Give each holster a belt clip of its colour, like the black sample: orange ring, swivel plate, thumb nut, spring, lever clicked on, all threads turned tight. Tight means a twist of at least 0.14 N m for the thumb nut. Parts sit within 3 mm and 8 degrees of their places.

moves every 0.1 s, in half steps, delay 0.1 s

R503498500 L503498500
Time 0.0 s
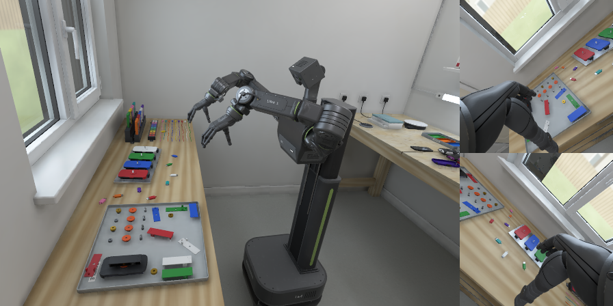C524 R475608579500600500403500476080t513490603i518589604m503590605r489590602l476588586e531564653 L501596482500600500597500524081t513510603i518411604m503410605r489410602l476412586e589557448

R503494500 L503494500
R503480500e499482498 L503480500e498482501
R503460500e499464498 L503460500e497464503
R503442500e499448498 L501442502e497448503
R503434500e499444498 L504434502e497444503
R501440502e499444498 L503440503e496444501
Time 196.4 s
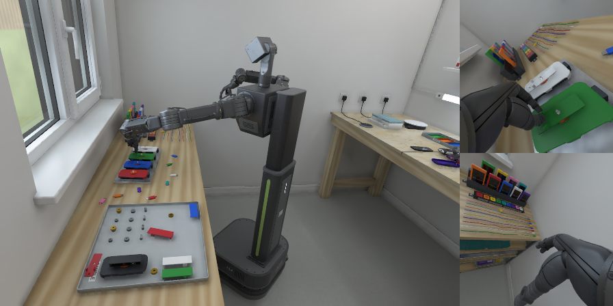C524 R507610720500600500419500559080t513489603i520590604m505589605r492534555l482533550e600576723 L385667598503600501521500402000t513469605i514452606m505462552r491464547l482465543e447597541

Lm500503505r500501503
Lm500500504r500501505l500500502
Lm500499503r500501504l500500501
Lm500499503l500500501
Ll501500501
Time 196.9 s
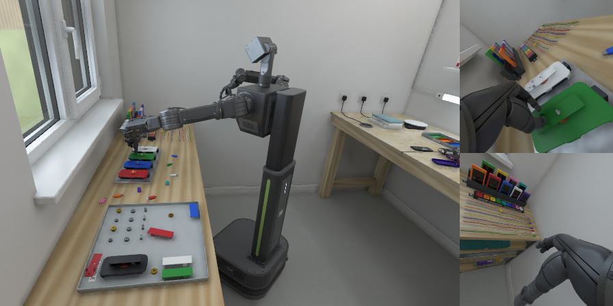C524 R507610720500600500419500559080t513489603i520590604m505589605r492534555l482533550e600576723 L385667598503600501521500402005t513473605i513448606m505463559r491466553l481467547e447597541

Lm500500502r500500501l501500501
Ll500500501
Ll500500501
Ll500500501
Ll500500501
L506498500
hold
Ll501500501
hold
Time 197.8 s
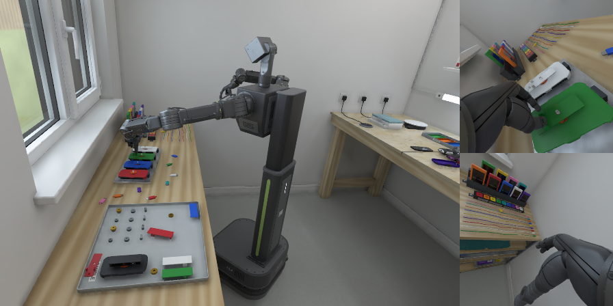C524 R507610720500600500419500559080t513489603i520590604m505589605r492534555l482533550e600576723 L386667598503600501521500402005t513473605i513448606m505463562r491466555l482467549e447597541

hold
L503486500498500504500
L503474500498500507500
L503460500e501470486
L503454500e500472487
L502448499e499472490
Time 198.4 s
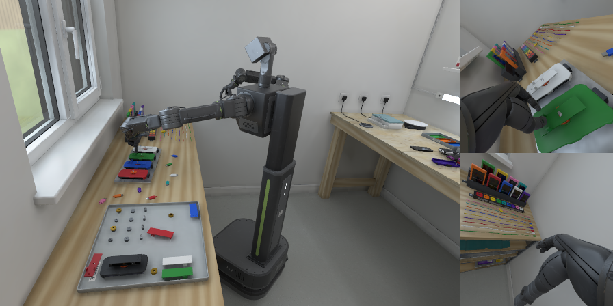C524 R507610720500600500419500559080t513489603i520590604m505589605r492534555l482533550e600576723 L386664598501600500521500402005t513473605i513448606m505463562r491466555l482467550e448594539

L503452500
L502462499
hold
hold
hold
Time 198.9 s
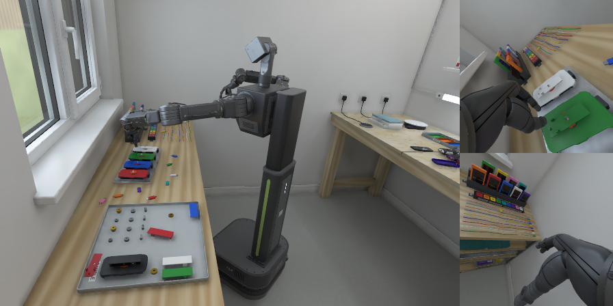C524 R507610720500600500419500559080t513489603i520590604m505589605r492534555l482533550e600576723 L386656598500600500521500402005t513473605i513448606m505463562r491466555l482467550e448590537

hold
hold
Lt499504501i500495501m500501504
Lt499515502i500483502m499499518
Lt500528500i502472500m498482535
Lt500531498i505471498m498456537
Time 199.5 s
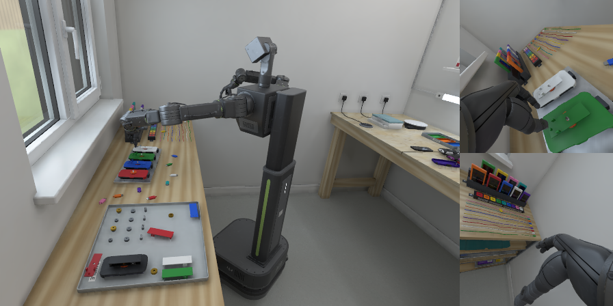C524 R507610720500600500419500559080t513489603i520590604m505589605r492534555l482533550e600576723 L386655598500600500521500402020t512482606i513436607m505464575r491466555l482467550e448590537

Lt501523497i505480497m501456523
Li505491498m502468506
Li503497499m502484500
hold
Lm500496500 B499501500
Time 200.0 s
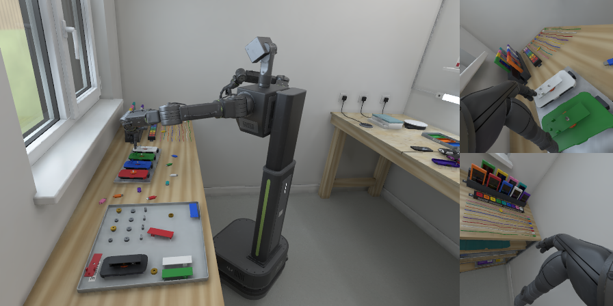C524 R507610720500600500419500559080t513489603i520590604m505589605r492534555l482533550e600576723 L386655598500600500521500402081t513510603i520412605m505413605r491466555l482467550e448590537

B494506505
B484517514
B472528523
B464536530
B460539533
